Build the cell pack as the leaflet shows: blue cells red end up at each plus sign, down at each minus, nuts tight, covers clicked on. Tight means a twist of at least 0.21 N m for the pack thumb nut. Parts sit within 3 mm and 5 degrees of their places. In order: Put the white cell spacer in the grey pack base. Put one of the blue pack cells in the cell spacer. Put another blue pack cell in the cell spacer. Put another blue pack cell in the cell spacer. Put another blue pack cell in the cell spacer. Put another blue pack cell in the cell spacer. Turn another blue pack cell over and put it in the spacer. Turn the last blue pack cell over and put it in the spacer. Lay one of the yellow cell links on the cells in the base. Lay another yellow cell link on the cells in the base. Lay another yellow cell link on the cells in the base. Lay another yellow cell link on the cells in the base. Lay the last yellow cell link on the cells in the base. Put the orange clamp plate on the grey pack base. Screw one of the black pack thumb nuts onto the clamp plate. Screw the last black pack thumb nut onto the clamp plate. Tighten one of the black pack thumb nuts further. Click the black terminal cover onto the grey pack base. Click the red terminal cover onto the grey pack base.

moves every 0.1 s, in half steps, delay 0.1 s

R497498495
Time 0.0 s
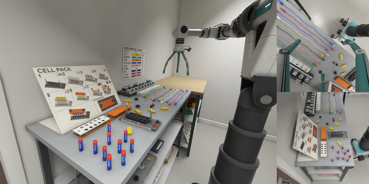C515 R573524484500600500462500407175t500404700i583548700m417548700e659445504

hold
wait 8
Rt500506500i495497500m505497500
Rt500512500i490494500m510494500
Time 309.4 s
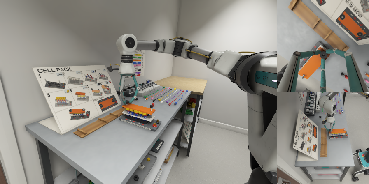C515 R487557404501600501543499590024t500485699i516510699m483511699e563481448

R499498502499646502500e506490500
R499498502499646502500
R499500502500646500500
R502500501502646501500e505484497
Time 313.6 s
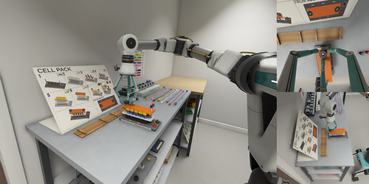C515 R487557405500600500581500559037t500476699i522512699m478513699e564481448

R503498497500342500500
R501496496500342500500
R503498497500342500500
R501498498500344500500e500520506
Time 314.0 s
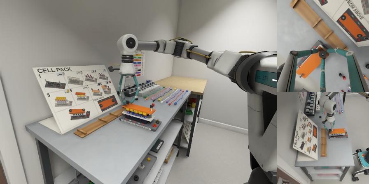C515 R487557405500600500507500600037t500476699i522512699m478513699e564484449

R501498498500344500500
R501498498500344500500e503514505
R501496498500342500500
R501498496500342500500
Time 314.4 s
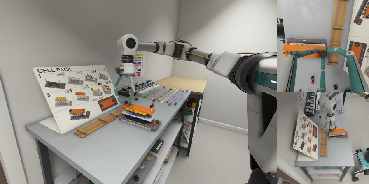C515 R487558405500600500436500577037t500476699i522512699m478513699e564485450

R501498496502342501500e497512501
R501498496502370501500
R501496496502416501500
R503498497
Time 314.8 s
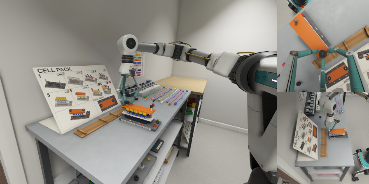C515 R487557405499600500400499496037t500476699i522512699m478513699e564487450

R501500498501486498500
hold
hold
hold
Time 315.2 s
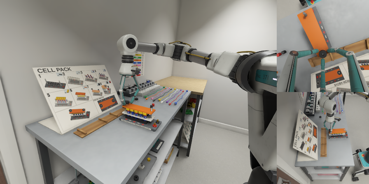C515 R487558405500600500401500485037t500476699i522512699m478513699e564487450

R503496497500502500500t500502500i498499500m502499500
R503496497500504500500t500504500i496498500m504498500
R503494497500508500500t500504500i496498500m504498500
R501496496500512500500t500504500i496498500m504498500
